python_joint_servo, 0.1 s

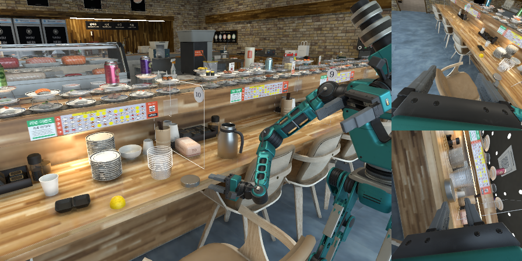R joints 32 38 -66 74 -33 -101 -151, 487 -455 750, 39 -92 -1, -2 -2 100, 38. L joints 141 31 -118 122 61 -43 -94, 484 13 1133, 78 -42 -47, -47 -88 0, 94. Torso joints 137. Camera 1142 335 1325, -56 -77 -32, -81 59 -1
right.servo_j([0.553, 0.667, -1.160, 1.286, -0.575, -1.764, -2.637])
right.gripper.move(0.038)
left.servo_j([2.458, 0.543, -2.058, 2.129, 1.065, -0.753, -1.636])
left.gripper.move(0.094)
torso.move(0.137)

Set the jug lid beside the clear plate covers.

right.servo_j([0.564, 0.634, -1.177, 1.164, -0.587, -1.680, -2.608])
